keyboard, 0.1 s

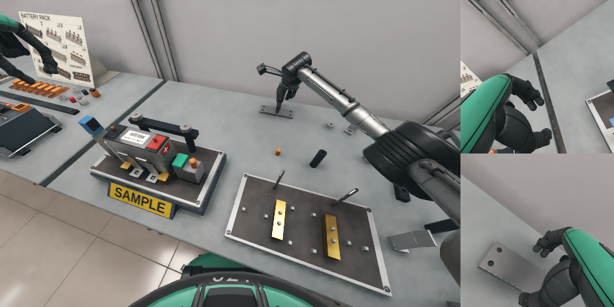R 210 392 574, 0 100 -1, 31 1 95, 66, tips 15 6 125, 24 87 125, 6 87 126, -10 40 66, -22 39 60. L -436 162 359, 0 100 0, -17 0 -98, 36, tips 15 -21 124, 24 -72 125, 7 -72 126, -10 -40 66, -22 -39 59. Base. Head 0 45. Camera 436, 0 79 61, 100 0 0

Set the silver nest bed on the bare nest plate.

R> f8
